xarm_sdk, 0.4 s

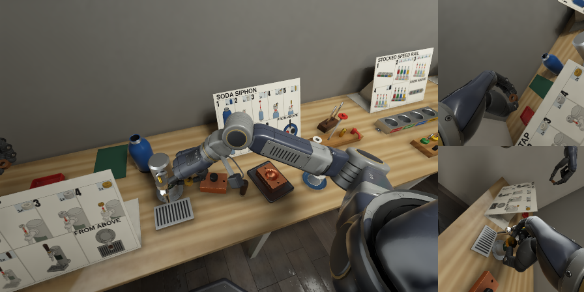R 415 -25 230, 17 8 -98, 3 100 9, 12, tips 17 28 106, 18 66 107, 6 45 64, -10 42 58, -22 42 52. L 493 363 378, 32 12 -94, -89 39 -25, 14, tips 15 -31 124, 23 -61 125, 6 -60 126, -10 -43 56, -22 -42 51. Base. Head -17 49. Camera 108 -22 726, 63 -20 -75, -30 -95 0
right.set_servo_cartesian([414.6, -24.7, 230.4, 174.9, 9.8, 177.2])
right.set_gripper_position(106)
right.move_thumb(17.0, 28.3, 105.9)
right.move_index(17.9, 65.8, 107.2)
right.move_middle(6.0, 44.8, 64.3)
right.move_ring(-10.4, 41.6, 57.6)
right.move_little(-21.7, 41.5, 52.2)
left.set_servo_cartesian([492.8, 363.1, 377.7, -165.2, 13.5, -110.3])
left.set_gripper_position(128)
left.move_thumb(14.7, -31.0, 124.5)
left.move_index(23.3, -60.6, 125.4)
left.move_middle(6.1, -60.3, 125.6)
left.move_ring(-10.5, -43.0, 55.6)
left.move_little(-22.1, -42.1, 51.2)
base.move(0.0, 0.0, 0.0)
head.move(-17.3, 48.7)

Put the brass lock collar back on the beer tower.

right.set_servo_cartesian([423.4, -5.3, 252.3, 176.6, 9.0, 194.4])
right.set_gripper_position(0)
right.move_thumb(17.1, 31.1, 104.9)
right.move_index(18.4, 62.2, 106.0)
right.move_ring(-10.5, 41.7, 57.5)
right.move_little(-21.3, 41.5, 52.0)
left.set_servo_cartesian([492.7, 363.0, 377.7, -165.2, 13.5, -110.3])
left.set_gripper_position(2)
left.move_thumb(14.7, -41.0, 121.5)
left.move_index(22.3, -53.6, 122.4)
left.move_middle(6.8, -56.5, 123.4)
left.move_ring(-10.7, -43.3, 55.3)
left.move_little(-21.4, -41.2, 51.9)
base.move(0.2, 0.0, 0.0)
head.move(-17.2, 48.6)
